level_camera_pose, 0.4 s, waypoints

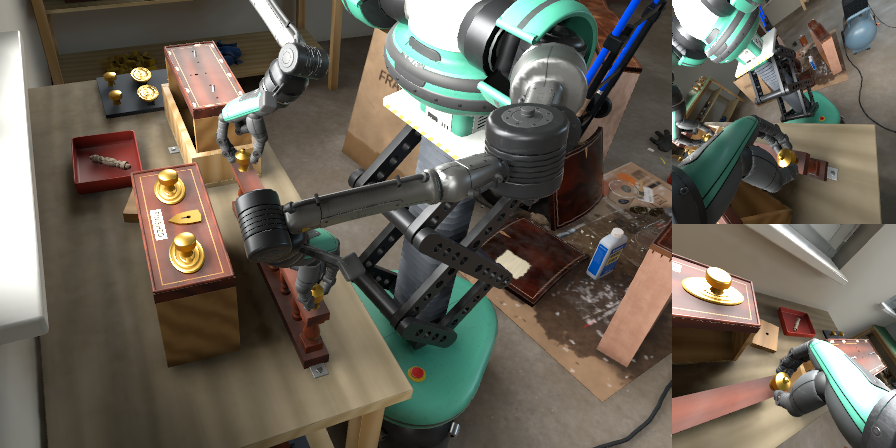R -130 634 914, 0 100 -2, -95 1 31, 21, tips 11 29 124, 23 65 125, 7 65 125, -10 42 56, -22 42 51. L 5 635 591, -2 100 1, -46 0 -89, 21, tips 19 -29 124, 24 -64 125, 6 -65 125, -10 -43 56, -22 -42 51. Camera 773, 4 65 76, 100 -6 0
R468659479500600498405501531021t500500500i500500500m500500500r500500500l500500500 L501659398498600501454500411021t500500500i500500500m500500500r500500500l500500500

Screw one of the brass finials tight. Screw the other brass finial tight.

R467658479499600499425500566005t509520494i499493497m499492497r500501499l501500500 L501659398500600500422500437005t494480493i499508498m500507497
